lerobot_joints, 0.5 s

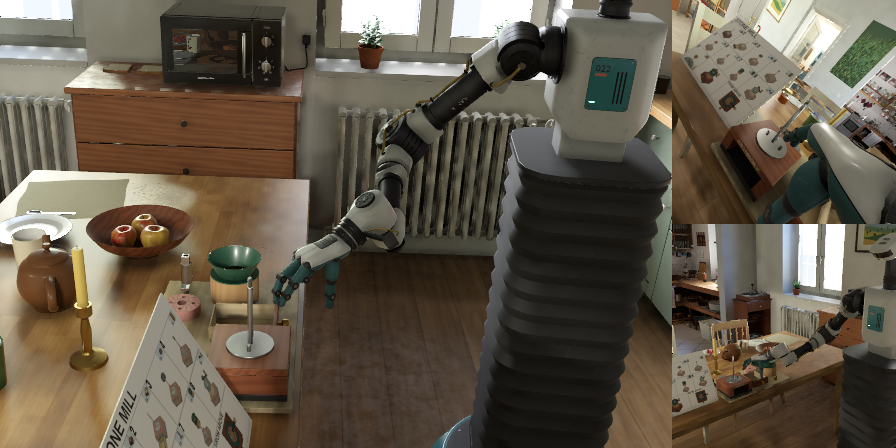R joints -18 45 93 -15 -50 85, 385 -574 152, 23 -23 -95, 57 -76 32, 96, tips 15 -12 123, 23 106 124, 6 106 125, -10 41 66, -21 39 59. Torso joints 458. Base. Camera 1657 -396 902, -91 -9 -41, -12 99 4
{"j1.pos": -17.9, "j2.pos": 44.7, "j3.pos": 92.7, "j4.pos": -14.6, "j5.pos": -50.1, "j6.pos": 85.5, "grip.pos": 100, "thumb_x.pos": 15.1, "thumb_y.pos": -12.3, "thumb_z.pos": 123.0, "index_x.pos": 23.3, "index_y.pos": 105.6, "index_z.pos": 124.3, "middle_x.pos": 6.1, "middle_y.pos": 106.3, "middle_z.pos": 125.3, "ring_x.pos": -9.7, "ring_y.pos": 40.6, "ring_z.pos": 66.4, "little_x.pos": -21.5, "little_y.pos": 38.9, "little_z.pos": 59.5, "t1.pos": 458.2, "forward.pos": 0.0, "left.pos": 0.0, "turn_left.pos": 0.0}

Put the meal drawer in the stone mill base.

{"j1.pos": -18.5, "j2.pos": 44.3, "j3.pos": 91.5, "j4.pos": -11.2, "j5.pos": -55.0, "j6.pos": 88.7, "grip.pos": 100, "thumb_x.pos": 14.9, "thumb_y.pos": -12.0, "thumb_z.pos": 123.1, "index_x.pos": 22.6, "index_y.pos": 105.6, "index_z.pos": 124.3, "middle_x.pos": 5.4, "middle_y.pos": 106.3, "middle_z.pos": 125.3, "ring_x.pos": -9.7, "ring_y.pos": 40.7, "ring_z.pos": 66.5, "little_x.pos": -20.5, "little_y.pos": 38.5, "little_z.pos": 60.1, "t1.pos": 458.2, "forward.pos": 0.0, "left.pos": -0.1, "turn_left.pos": 0.0}
